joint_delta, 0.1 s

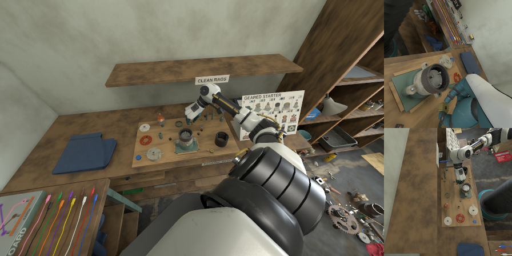R joints 9 58 95 91 -79 -80, 434 -427 167, 26 -6 -96, 18 98 -2, 9, tips 15 29 124, 15 61 125, 6 44 64, -10 42 58, -22 41 52. Torso joints 424. Base. Head -44 49. Camera 49 -61 724, 47 -46 -75, -69 -72 0

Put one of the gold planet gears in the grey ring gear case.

R532473523543352379491t500505499i501494499m500500500r500500500l501499501 B500500500 E501500
